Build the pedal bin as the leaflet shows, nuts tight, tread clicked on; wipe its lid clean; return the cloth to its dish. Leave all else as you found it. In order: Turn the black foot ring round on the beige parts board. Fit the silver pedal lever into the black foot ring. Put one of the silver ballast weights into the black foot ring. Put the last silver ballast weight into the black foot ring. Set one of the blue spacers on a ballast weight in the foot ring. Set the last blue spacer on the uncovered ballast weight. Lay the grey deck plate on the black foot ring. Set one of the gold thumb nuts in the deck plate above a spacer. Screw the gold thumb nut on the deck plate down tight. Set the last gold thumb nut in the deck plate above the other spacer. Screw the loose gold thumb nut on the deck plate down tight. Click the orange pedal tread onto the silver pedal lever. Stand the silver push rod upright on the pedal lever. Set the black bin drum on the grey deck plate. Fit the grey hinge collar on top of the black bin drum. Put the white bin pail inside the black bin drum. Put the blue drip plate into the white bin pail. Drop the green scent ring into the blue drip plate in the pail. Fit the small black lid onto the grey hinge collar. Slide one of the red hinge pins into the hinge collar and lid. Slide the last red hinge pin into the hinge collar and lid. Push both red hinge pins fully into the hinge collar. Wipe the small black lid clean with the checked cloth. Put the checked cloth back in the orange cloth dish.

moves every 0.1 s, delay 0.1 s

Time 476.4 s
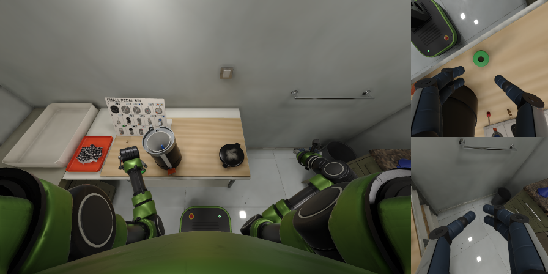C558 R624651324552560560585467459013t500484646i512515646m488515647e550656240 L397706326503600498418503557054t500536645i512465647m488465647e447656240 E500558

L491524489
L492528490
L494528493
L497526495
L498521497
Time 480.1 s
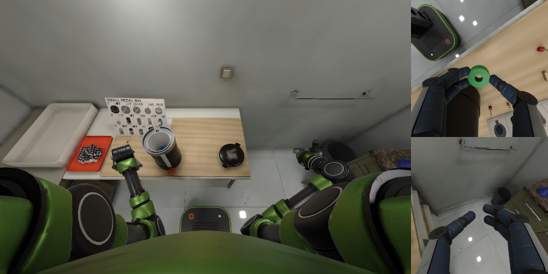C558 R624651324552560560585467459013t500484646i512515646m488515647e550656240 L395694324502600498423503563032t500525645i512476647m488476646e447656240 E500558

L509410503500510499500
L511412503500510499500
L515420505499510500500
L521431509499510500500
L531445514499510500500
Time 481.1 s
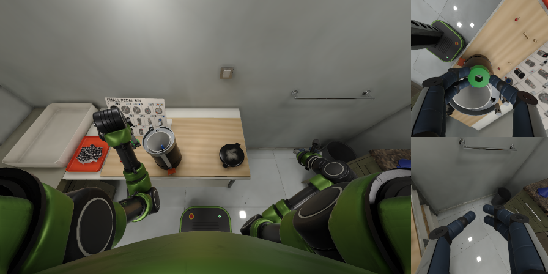C558 R624651323552560560585467459013t500484646i512515646m488515647e550655240 L415644334502600497442503582032t500525645i512476647m488476646e439653267 E500558

L555512525500508499500
L544516520501506499500
L532517514501505499500
L521516509
L512510505
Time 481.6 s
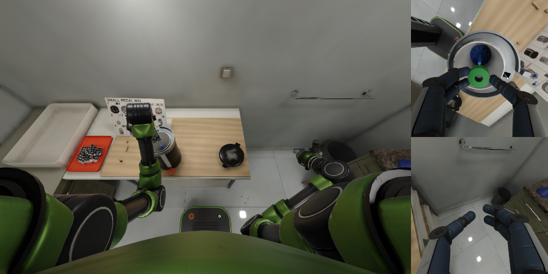C558 R624651323552560560585467459013t500484646i512515646m488515647e550655240 L436648344501600497451504587032t500525645i512476647m488476646e445652269 E500558

hold
L502502500
hold
hold
hold
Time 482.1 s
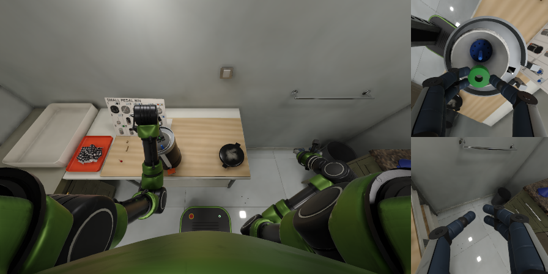C558 R624651323552560560585467459013t500484646i512515646m488515647e550655240 L439650346502600497452503588032t500525645i512476647m488476646e445652268 E500558

L495503496499500500500
L491508494498500499500
L490517493
L492524494
L495530496
L497533497
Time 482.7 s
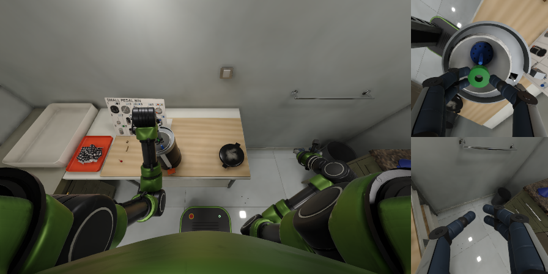C558 R624651323552560560585467459013t500484646i512515646m488515647e550655240 L437655344503600495452505588032t500525645i512476647m488476646e445653265 E500558

L499531498
L500526498
L500517499
hold
hold
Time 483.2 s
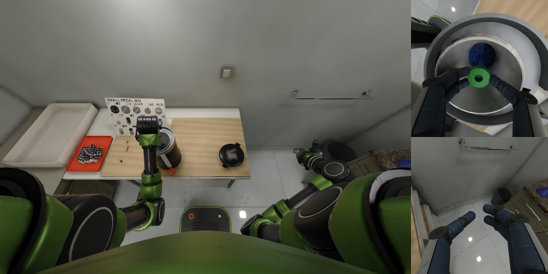C558 R624651323552560560585467459013t500484646i512515646m488515647e550656240 L436666344503600495452505588032t500525645i512476647m488476646e445655258 E500558

hold
hold
hold
L500501499
L500502499
L500503499
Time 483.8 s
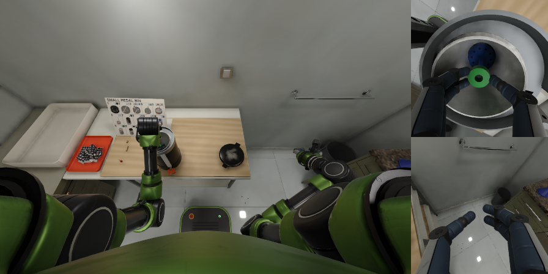C558 R624651323552560560585467459013t500484646i512515646m488515647e550656240 L436667344503600495452505588032t500525645i512476647m488476646e445655257 E500558

L500503499
L499503499
L499504499
L500504499
L500504499
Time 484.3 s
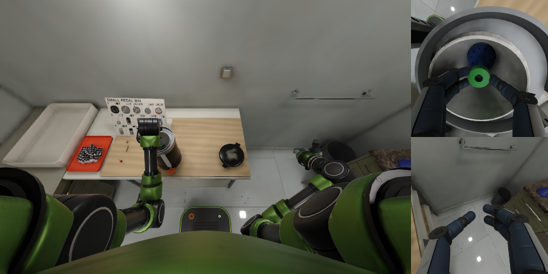C558 R624651323552560560585467459013t500484646i512515646m488515647e550656240 L436668344503600496452505588032t500525645i512476647m488476646e445655256 E500558

hold
hold
hold
Lt500495499i500505498m500504499
Lt500498500i500502500m500501500
Lt500501500i500499500m500499500
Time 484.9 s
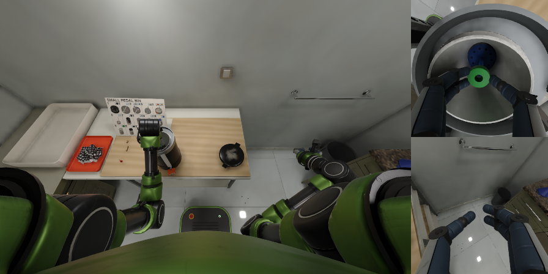C558 R624651324552560560585467459013t500484646i512515646m488515647e550656240 L436669344502600496452505588032t500525645i512476647m488476646e445655256 E500558

Lt500502500i500498500m500498500
Li500498500m500498500
hold
Lt500501500i500499500
hold
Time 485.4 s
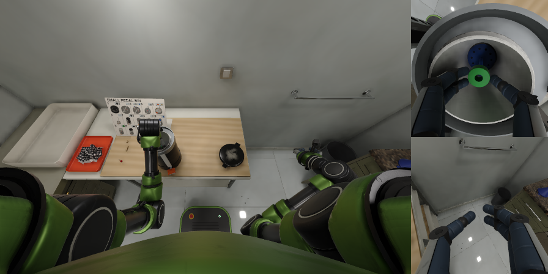C558 R624651324552560560585467459013t500484646i512515646m488515647e550656240 L436669344502600496452505588037t500527645i512474647m488474647e445655256 E500558

hold
L499494499
L499487499t500501500
L499477499
L500470499i500499500m500499500
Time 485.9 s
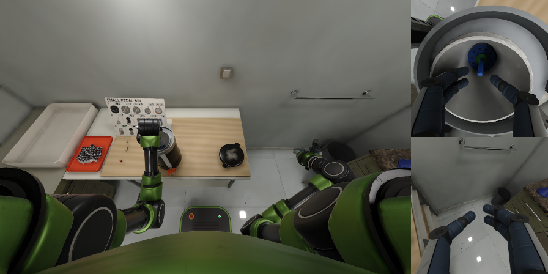C558 R624651323552560560585467459013t500484646i512515646m488515647e550656240 L436668344503600496452505588038t500528645i512473647m488473647e445655256 E500558

L500465499
L500464499
L500469499
L499476499
L499484499
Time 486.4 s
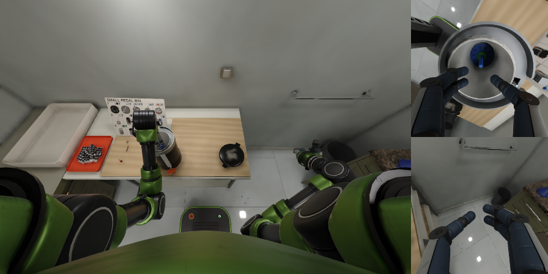C558 R624651323552560560585467459013t500484646i512515646m488515647e550656240 L436656344503600496452505588039t500528645i512472647m488473647e445654264 E500558

hold
hold
hold
hold
hold
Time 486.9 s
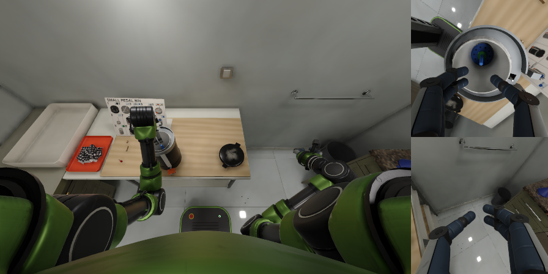C558 R624651323552560560585467459013t500484646i512515646m488515647e550655240 L436652344503600495452505588039t500528645i512472647m488473647e445653267 E500558

L496495498500498500500
L490490496501495500500
L481483493502491501500
L472480489502487501500
L460480485502482501500
L448483481503478502500
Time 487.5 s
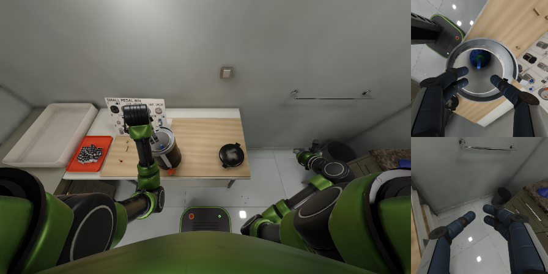C558 R624651323552560560585467459013t500484646i512515646m488515647e550655240 L430647342502600497444504583039t500528645i512472647m488473647e443652268 E500558

L435489477503474502500
L425494474504472503500
L419497472503470503500
L417499471503469504500
L422503473503471504500
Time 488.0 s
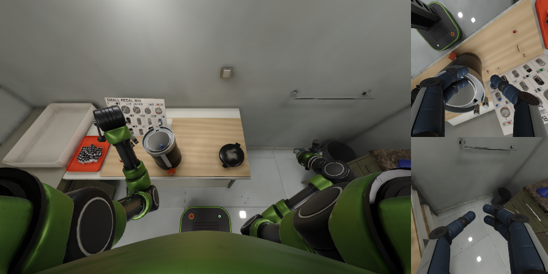C558 R624651323552560561585467459013t500484646i512515646m488515647e550655240 L404644333500600502418499558039t500528645i512472647m488473647e438652268 E500558

L430508475503473504500
L443513479503477504500
L455517484502481503500
L468518488501485503500
L479516491501489502500
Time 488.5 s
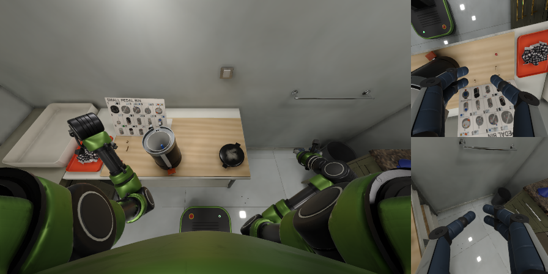C558 R624651323552560560585467459013t500484646i512515646m488515647e550656240 L380648325495600505404494528039t500528645i512472647m488473647e432652265 E500558

L488511494
hold
hold
hold
L500499499
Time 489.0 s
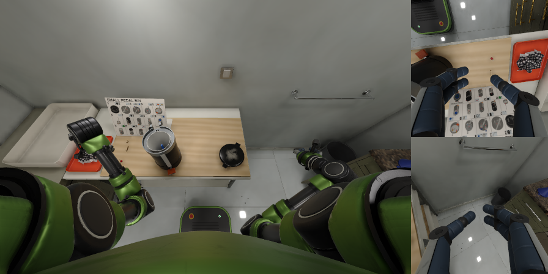C558 R624651323552560560585467459013t500484646i512515646m488515647e550656240 L375651324493600505402492520039t500528645i512472647m488473647e433653262 E500558

hold
R501499500t500496500i500504500m500504500
R502497505500501501500t500488500i500513500m500513500
R503494511499502502500t500482500i500518500m500518500
R504489520497503503500
R502486527496503504500
R496483532495504506500
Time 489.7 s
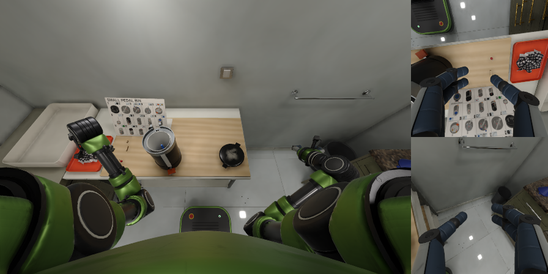C558 R625649328552562558585468458046t500467646i512531647m488531647e553656242 L375651324493600506402492520039t500528645i512472647m488473647e433653263 E500558

R486483533495505507500
R472485528494506508500
R458488521494507508500
R442492512494507509500
R429495506494507510500
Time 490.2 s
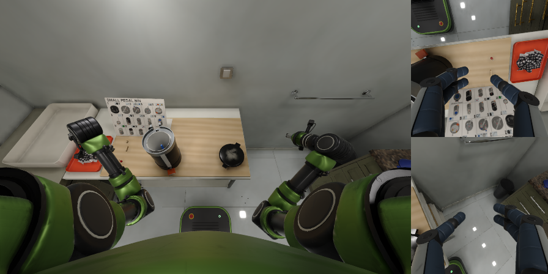C558 R616644338550572549584473454050t500466646i512533646m488533647e562655252 L375651324493600505402492520039t500528645i512472647m488473647e432653262 E500558

R419497502494507511500
R413498500493508511500
R410499500493508512500
R410499500493508512500
R411499500493508512500
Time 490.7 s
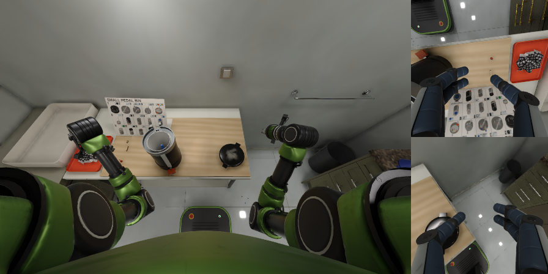C558 R584643340544582537582480447050t500466646i512533646m488533647e558655252 L375651324493600505402492520039t500528645i512472647m488473647e433653262 E500558

R413502499493508512500
R419509497493508512500
R428518494493508512500
R439532490494508513500
R450546486494507513500
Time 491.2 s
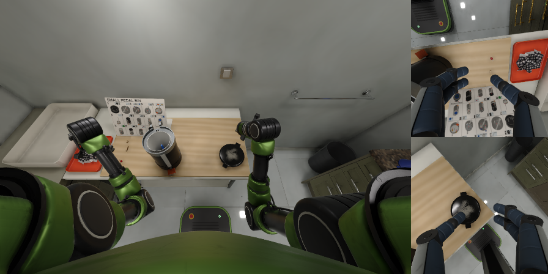C558 R552646339534591524578487439050t500466646i512533646m488533647e555655255 L375651324493600505402492520039t500528645i512472647m488473647e433653262 E500558

R461561483495508513500
R468572480495508513500
R472579478496508513500
R474581478496508513500
R476578478496507513500
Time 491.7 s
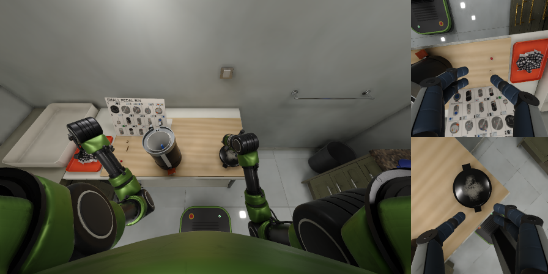C558 R536672333520597514573495432050t500466646i512533646m488533647e557656240 L375651324493600505402492520039t500528645i512472647m488473647e433653262 E500558

R479572480497507512500
R482561482497506510500
R485551485498505508500
R489538488498504506500
R492528491499503505500
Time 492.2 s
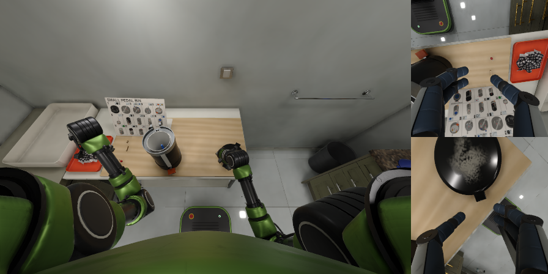C558 R528697326508599508567501426050t500466646i512533646m488533647e561654227 L375651324493600505402492520039t500528645i512472647m488473647e433653263 E500558

R495516495
hold
hold
hold
hold
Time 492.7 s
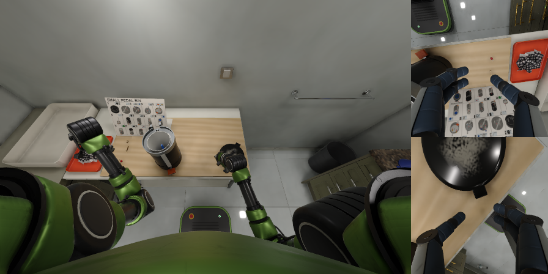C558 R526703324505600508565503424050t500466646i512533646m488533647e562654225 L375651324493600505402492520039t500528645i512472647m488473647e433653263 E500558

R504505501
R509510504
R514518509
R516524511500501500500
R514528510
R511529507
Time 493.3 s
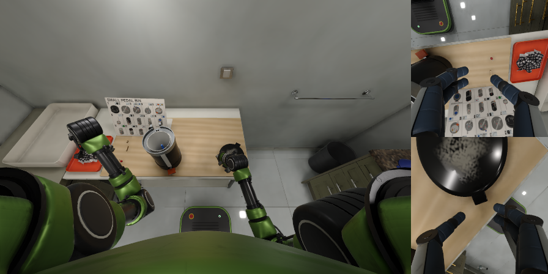C558 R529708327505600507565503424050t500466646i512533646m488533647e561654226 L375651324493600506402492520039t500528645i512472647m488473647e433653263 E500558

R506526503
R504522501
R501514499
hold
hold
